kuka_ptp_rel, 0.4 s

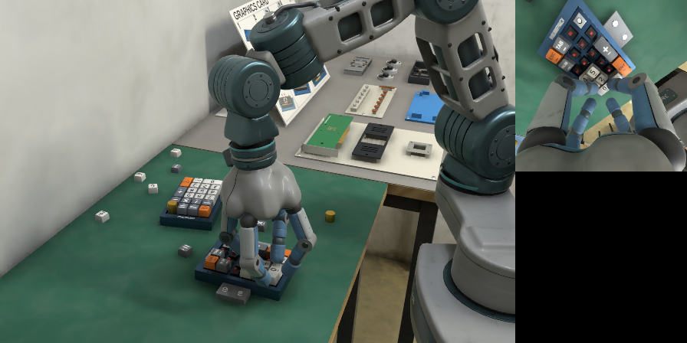R joints 90 -109 22 98 -15 66 -128, 388 -7 49, -15 6 -99, -92 35 16, 26, tips 0 -19 154, 27 0 157, 0 26 157, -26 0 157. Torso joints 528. Base. Camera 405 638 530, 0 -89 -46, -100 -1 1

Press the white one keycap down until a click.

PTP_REL {A1 2.15, A2 -1.22, A3 0.87, A4 -2.77, A5 -0.43, A6 1.67, A7 0.22}
SET_thumb({thumb_x 0.0, thumb_y 6.5, thumb_z -0.5})
SET_index({index_x -3.6, index_y 0.0, index_z 0.1})
SET_middle({middle_x 0.0, middle_y -4.9, middle_z 0.2})
SET_ring({ring_x 3.9, ring_y 0.0, ring_z -0.3})
SET_torso({t1 1.0})
